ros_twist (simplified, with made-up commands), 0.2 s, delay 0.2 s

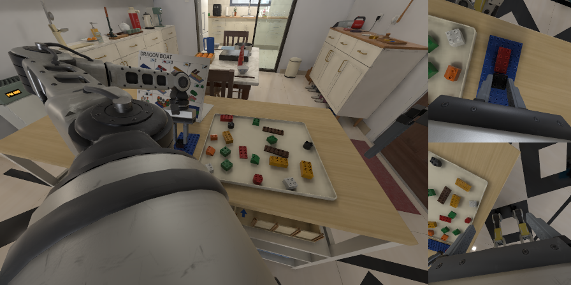R 403 27 263, 0 0 -100, 0 -100 0, 110. L 155 491 65, -23 -29 -93, -79 62 0, 30. Base. Head 62 44. Camera 79 72 447, 34 63 -70, 88 -47 0

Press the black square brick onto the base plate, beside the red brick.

right_twist: {linear: {x: 0.000, y: 0.000, z: 0.000}, angular: {x: 0.00, y: 0.00, z: 0.00}}
right_gripper: {position: 0.110}
left_twist: {linear: {x: 0.000, y: -0.002, z: -0.006}, angular: {x: 0.00, y: 0.00, z: 0.00}}
left_gripper: {position: 0.000}
cmd_vel: {linear: {x: 0.000, y: 0.000}, angular: {z: 0.00}}
head: {pan: 0.00, tilt: 0.00}
